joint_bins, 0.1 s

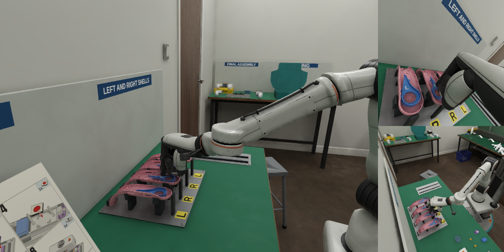R joints -27 8 109 -91 48 96, 710 166 96, 43 -8 -90, 81 -39 43, 0, tips 30 62 114, 25 65 176, 9 62 106, -14 57 94, -31 55 85. Torso joints 291. Base. Camera 320 791 476, 41 -86 -29, -90 -43 1

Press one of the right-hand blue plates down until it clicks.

134 125 128 132 124 122 0 128 128 128 128 128 128 128 128 128 128 128 128 128 128 128 128 128 128 128
